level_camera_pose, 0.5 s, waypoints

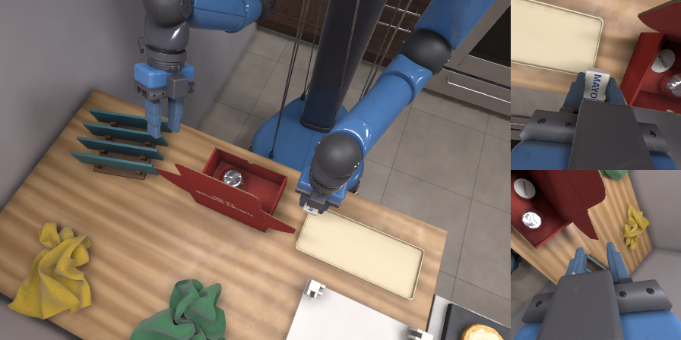R -186 533 305, -20 82 -54, -64 -53 -56, 36. L 125 706 199, -4 99 -10, -92 0 39, 36. Base. Camera 1675, -1 93 37, 100 1 0
R453633326480582446436447444036 L531677300496599490408500539036 B500500500

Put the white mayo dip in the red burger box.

R458619320458570443469430436036 L502679316496599491409500541033
